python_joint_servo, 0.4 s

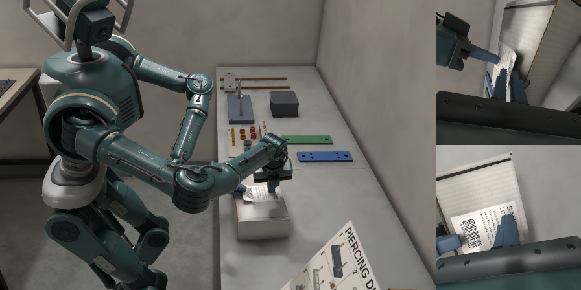R joints 76 34 -87 82 88 -67 -43, 545 -115 91, 10 32 -94, 99 -4 9, 0. L joints 78 -15 -120 90 18 -97 33, 449 -122 94, 91 0 -41, -41 0 -91, 8. Torso joints 390. Base. Camera 318 -1084 889, 5 84 -55, 100 -7 0
right.servo_j([1.327, 0.602, -1.510, 1.429, 1.535, -1.161, -0.757])
right.gripper.move(0.000)
left.servo_j([1.363, -0.255, -2.090, 1.576, 0.317, -1.688, 0.571])
left.gripper.move(0.008)
torso.move(0.390)
base.move(0.000, 0.000, 0.000)

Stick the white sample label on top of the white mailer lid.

right.servo_j([1.318, 0.598, -1.515, 1.420, 1.531, -1.155, -0.762])
left.servo_j([1.362, -0.259, -2.085, 1.591, 0.321, -1.706, 0.571])
left.gripper.move(0.015)
